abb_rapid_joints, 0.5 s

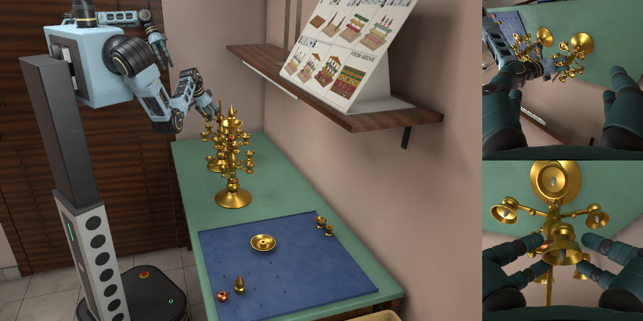R joints 22 -8 -33 90 -12 -95 -48, 524 -29 253, 41 -8 -91, 18 98 0, 39, tips 19 -28 112, 19 28 112, -19 25 111, -19 -25 111. L joints 117 67 -111 103 132 -72 -95, 460 201 485, -2 -59 -81, 56 66 -50, 112, tips 19 66 131, 19 -66 131, -19 -66 131, -19 66 131. Torso joints 915. Base. Camera -424 -1176 782, 63 63 -45, 71 -71 -1
T_ROB_R: MoveAbsJ [21.8,-8.0,-33.2,90.4,-11.9,-94.6,-47.9], vmax, fine, tool0;
T_ROB_R: g_MoveTo 39.2;
T_ROB_R: Set_thumb [18.6,-27.7,111.9];
T_ROB_R: Set_index [18.6,27.7,111.9];
T_ROB_R: Set_middle [-18.6,24.5,110.6];
T_ROB_R: Set_ring [-18.6,-24.5,110.6];
T_ROB_L: MoveAbsJ [116.5,66.8,-111.0,102.8,132.0,-72.3,-94.7], vmax, fine, tool0;
T_ROB_L: g_MoveTo 111.7;
T_ROB_L: Set_thumb [18.6,66.1,131.0];
T_ROB_L: Set_index [18.6,-66.1,131.0];
T_ROB_L: Set_middle [-18.6,-66.1,131.0];
T_ROB_L: Set_ring [-18.6,66.1,131.0];
Set_torso [914.9];
Set_base [0.0,0.0,0.0];

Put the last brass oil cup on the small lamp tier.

T_ROB_R: MoveAbsJ [13.7,-0.8,-38.3,112.7,-13.1,-102.4,-49.1], vmax, fine, tool0;
T_ROB_R: g_MoveTo 38.7;
T_ROB_R: Set_thumb [18.6,-27.6,111.8];
T_ROB_R: Set_index [18.6,27.8,111.6];
T_ROB_R: Set_middle [-18.6,26.5,111.6];
T_ROB_R: Set_ring [-18.6,-26.5,111.6];
T_ROB_L: MoveAbsJ [116.5,66.6,-111.0,102.8,132.0,-72.3,-94.7], vmax, fine, tool0;
